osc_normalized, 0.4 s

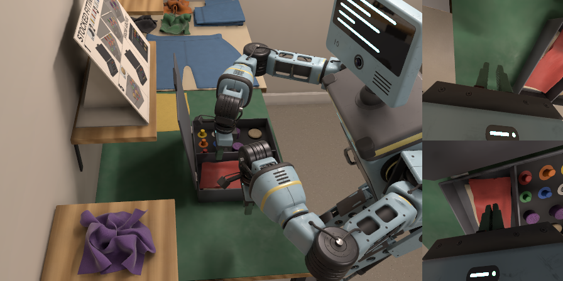R 531 -114 107, 9 0 -100, -1 -100 0, 3. L 478 143 141, 1 0 -100, -1 -100 0, 18. Base. Camera 701 925 1126, -10 -73 -67, -99 10 3

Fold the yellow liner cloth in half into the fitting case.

[0.000, 0.000, 0.000, 0.000, 0.000, 0.000, 0.88, 0.000, 0.000, 0.000, 0.000, 0.000, 0.000, 0.68, 0.000, -0.253, 0.000]
